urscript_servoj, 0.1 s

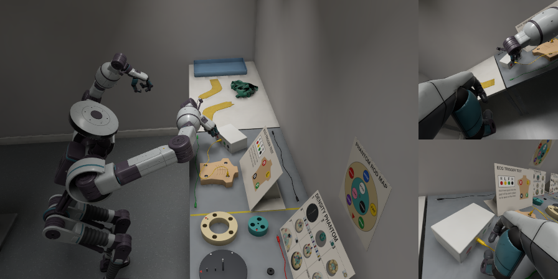R joints 136 -2 -94 77 66 -102 140, 821 225 98, 23 22 -95, 53 -85 -7, 9, tips 25 37 133, 26 79 135, 9 54 93. L joints 150 97 -60 124 101 -103 29, 429 496 334, 0 0 -100, -100 -1 0, 9, tips 24 -37 133, 26 -79 135, 8 -54 93. Torso joints 284. Base. Camera 418 -1527 1357, 17 79 -59, 97 -24 -3
servoj([2.3803, -0.0294, -1.6355, 1.3488, 1.1524, -1.7761, 2.4414]) # right
rq_move(235) # right
set_thumb([0.025, 0.037, 0.133]) # right
set_index([0.026, 0.079, 0.135]) # right
set_middle([0.009, 0.054, 0.093]) # right
servoj([2.6172, 1.7011, -1.0480, 2.1695, 1.7606, -1.7970, 0.5014]) # left
rq_move(236) # left
set_thumb([0.024, -0.037, 0.133]) # left
set_index([0.026, -0.079, 0.135]) # left
set_middle([0.008, -0.054, 0.093]) # left
set_torso([0.284])
set_base([0.000, 0.000, 0.0000])

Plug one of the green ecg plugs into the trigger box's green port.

servoj([2.3926, 0.0049, -1.6367, 1.4676, 1.1097, -1.6768, 2.3350]) # right
set_thumb([0.024, 0.037, 0.133]) # right
set_index([0.026, 0.080, 0.135]) # right
set_middle([0.009, 0.054, 0.092]) # right
servoj([2.6181, 1.6992, -1.0465, 2.1686, 1.7602, -1.7994, 0.5017]) # left
set_base([0.000, 0.000, -0.0002])
